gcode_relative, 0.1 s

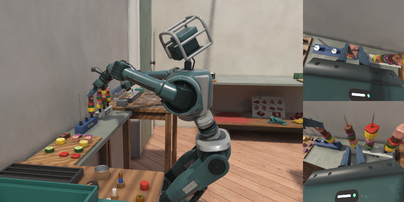R 528 -281 950, 79 35 -50, 41 -91 -1, 16. L 609 -91 967, 68 0 -73, 0 -100 0, 30. Base. Camera -26 1418 1264, 17 -96 -21, -99 -17 0

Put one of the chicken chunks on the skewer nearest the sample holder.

T2 G91 G1 X0.0 Y0.0 Z0.0 A0.0 B0.0 C0.0 S44.0
